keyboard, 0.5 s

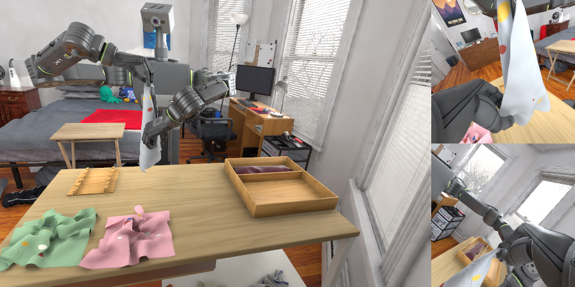R -211 91 714, 44 86 24, 81 -50 31, 0, tips 12 39 104, 19 42 105, 3 39 104, -11 38 102, -24 40 92. L -176 279 678, -6 91 40, 99 -1 17, 20, tips 13 -22 104, 17 -55 105, 3 -54 105, -11 -53 102, -23 -55 92. Base. Camera 499, 3 37 93, 100 -8 0

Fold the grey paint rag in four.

L> x14 thumb 0 -5 0 index 0 6 0 middle 0 7 0 ring 0 8 0 little 0 8 0
